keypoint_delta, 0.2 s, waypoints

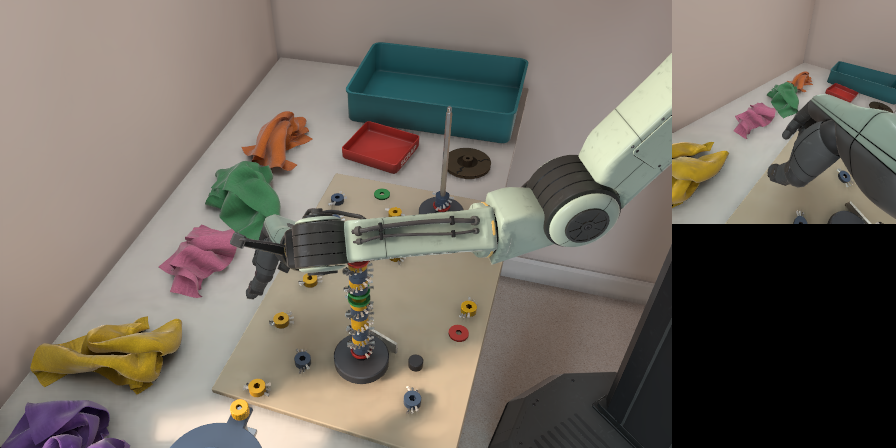R -174 792 740, -48 87 3, 5 0 100, 33, tips 19 20 149, 20 92 150, 8 53 90, -13 48 80. Camera 960, -3 68 73, 100 5 0

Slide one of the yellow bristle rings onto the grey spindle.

R500525457498495484489496493t500500500i500500500m499500500r500500500
